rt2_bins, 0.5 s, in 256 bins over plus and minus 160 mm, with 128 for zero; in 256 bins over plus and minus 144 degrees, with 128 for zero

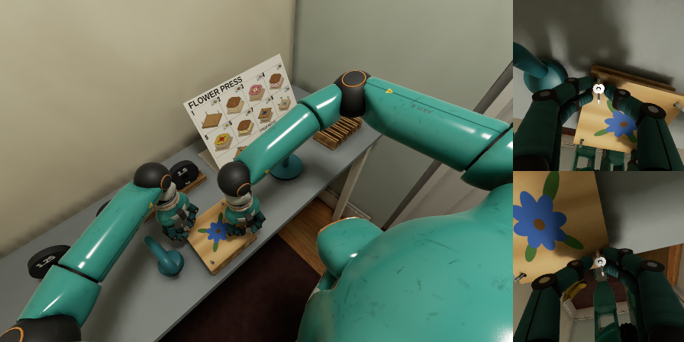R 377 81 869, 0 0 -100, -6 -100 0, 13, tips 0 -16 146, 12 14 147, -12 15 147. L 483 222 868, 0 0 -100, 34 -94 0, 13, tips 0 16 145, 12 -14 146, -12 -14 146. Base. Camera 99 184 1483, 55 -30 -78, -56 -83 -7

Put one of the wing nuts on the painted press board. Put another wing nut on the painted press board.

0 131 123 131 128 128 93 230 128 128 128 128 128 128 128 128 128 127 131 131 128 128 92 231 128 128 128 128 128 128 128 128 128 128 128 128
